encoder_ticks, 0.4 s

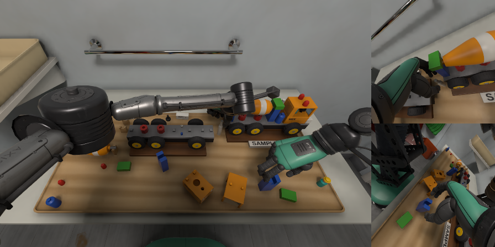R joints 99 89 -113 123 115 -58 -76, 321 -256 847, -1 -1 -100, -8 100 -1, 54, tips 15 12 124, 24 81 125, 6 81 126, -10 40 66, -21 39 59. L joints 81 -3 -93 73 38 -82 99, 533 -135 838, 1 -8 -100, -96 -27 1, 31, tips 15 -23 125, 24 -70 125, 6 -70 126, -10 -40 66, -21 -39 60. Torso joints 244. Base. Head 0 43. Camera 136 0 1291, 64 0 -77, 0 -100 0
3171,3064,758,3446,3358,1392,1187,54,15,12,124,24,81,125,6,81,126,-10,40,66,-21,39,59,2966,2017,991,2875,2478,1112,3172,31,15,-23,125,24,-70,125,6,-70,126,-10,-40,66,-21,-39,60,244,0,0,2048,2048,2537

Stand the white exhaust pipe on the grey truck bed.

3171,3064,758,3446,3358,1393,1187,54,15,12,124,24,81,125,6,81,125,-10,40,65,-21,39,59,2913,2002,985,2828,2429,1142,3175,20,15,-30,125,24,-64,125,6,-64,126,-10,-40,66,-21,-39,60,244,0,0,2048,2049,2538
